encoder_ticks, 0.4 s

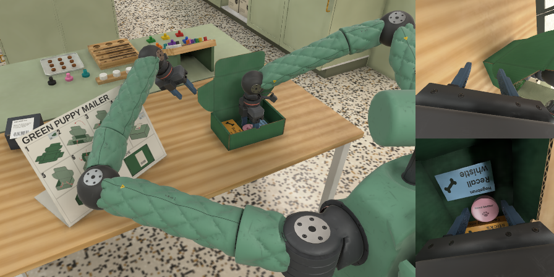R joints 118 23 -120 107 -70 66 -17, 713 4 20, 0 0 -100, -100 1 0, 70. L joints 88 47 -72 89 116 -83 7, 852 208 160, -3 -59 -81, -58 -65 49, 58. Torso joints 449. Base. Camera -271 667 910, 70 -34 -62, -44 -90 0
3392,2314,679,3266,1253,2804,1860,70,3051,2587,1228,3062,3363,1105,2131,58,449,0,0,2048

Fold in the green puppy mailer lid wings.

3399,2318,685,3265,1261,2813,1855,70,3051,2587,1228,3063,3363,1106,2131,58,449,0,0,2048
